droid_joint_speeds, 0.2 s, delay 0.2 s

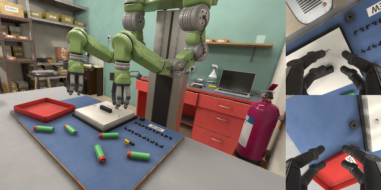R joints -2 -19 74 57 128 134 60, 510 -191 99, 11 -4 -99, 31 95 0, 34, tips 19 -25 146, 18 25 147, -18 25 147, -18 -25 147. L joints -20 -20 66 69 61 -149 -39, 445 65 88, 2 -1 -100, 49 87 0, 33, tips 19 25 147, 18 -24 147, -18 -23 146, -18 24 146. Torso joints 709. Base. Camera 878 488 314, -78 -55 -28, -59 80 9

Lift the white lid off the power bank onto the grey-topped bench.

[0.04, -0.01, 0.00, 0.04, 0.05, 0.01, -0.48, 0.73, 0.000, 0.000, 0.000, 0.000, 0.000, 0.000, 0.000, 0.000, 0.000, 0.000, 0.000, 0.000, -0.12, 0.33, -0.11, -0.28, 0.02, 0.00, -1.32, 0.74, 0.000, 0.000, 0.000, 0.000, 0.000, 0.000, 0.000, 0.000, 0.000, 0.000, 0.000, 0.000, -0.007, 0.000, 0.000, 0.00]
